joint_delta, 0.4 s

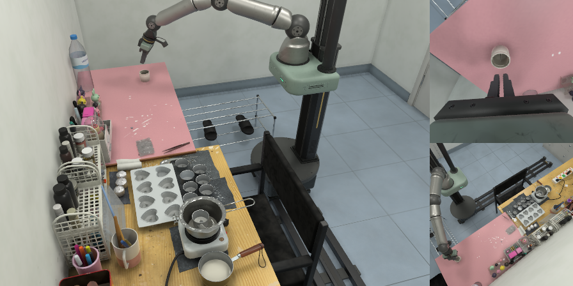R joints 23 67 0 50 0 42 0, 760 -308 117, 33 -14 -93, 39 92 0, 8. Torso joints 510. Base. Camera 856 1581 1011, -20 -76 -62, -97 25 0

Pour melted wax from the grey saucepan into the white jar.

R499499500501500500501501 B500503500
